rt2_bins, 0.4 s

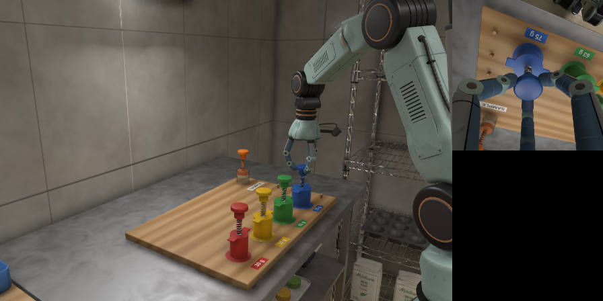R 394 -222 145, 0 0 -100, 10 99 0, 32, tips 0 -23 145, 21 13 145, -21 12 145. Base. Camera -92 721 477, 62 -74 -26, -76 -64 0

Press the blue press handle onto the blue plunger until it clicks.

0 128 128 137 128 128 128 223 128 108 140 150 142 149 105 141 149 128 128 128
